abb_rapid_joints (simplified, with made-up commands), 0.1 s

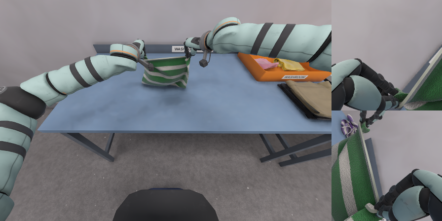R joints 111 58 -92 86 78 -31 28, 704 -104 1023, 49 0 -87, 61 71 35, 0, tips 11 34 104, 18 37 104, 3 43 106. L joints 85 49 -58 97 38 -76 91, 703 104 1024, 61 -1 -79, -79 9 -61, 0, tips 12 -32 105, 19 -44 106, 4 -41 106. Torso joints 172. Base. Head 0 40. Camera 191 0 1279, 60 0 -80, 0 -100 0
T_ROB_R: MoveAbsJ [111.2,58.4,-92.3,85.9,78.2,-31.3,27.9], v10, fine, tool0;
T_ROB_R: g_MoveTo 0.0;
T_ROB_R: Set_thumb [10.7,33.9,104.4];
T_ROB_R: Set_index [17.8,36.9,103.6];
T_ROB_R: Set_middle [3.0,42.9,106.4];
T_ROB_L: MoveAbsJ [85.2,49.3,-58.2,97.3,38.4,-76.4,91.0], v10, fine, tool0;
T_ROB_L: g_MoveTo 0.0;
T_ROB_L: Set_thumb [11.8,-32.0,104.8];
T_ROB_L: Set_index [18.8,-43.5,106.0];
T_ROB_L: Set_middle [3.8,-41.4,105.7];
Set_torso [172.4];
Set_base [0.0,0.0,0.0];
Set_head [0.0,40.2];

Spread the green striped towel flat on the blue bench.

T_ROB_R: MoveAbsJ [111.4,59.8,-93.9,89.2,84.9,-32.9,22.9], v200, fine, tool0;
T_ROB_R: Set_thumb [18.5,71.5,80.4];
T_ROB_R: Set_index [13.2,14.3,88.9];
T_ROB_R: Set_middle [4.4,27.3,96.9];
T_ROB_L: MoveAbsJ [83.0,50.2,-58.9,102.4,39.3,-81.3,95.4], v300, fine, tool0;
T_ROB_L: Set_thumb [18.4,-71.6,80.3];
T_ROB_L: Set_index [13.8,-14.7,88.7];
T_ROB_L: Set_middle [4.6,-27.3,97.3];
Set_head [-0.1,40.2];
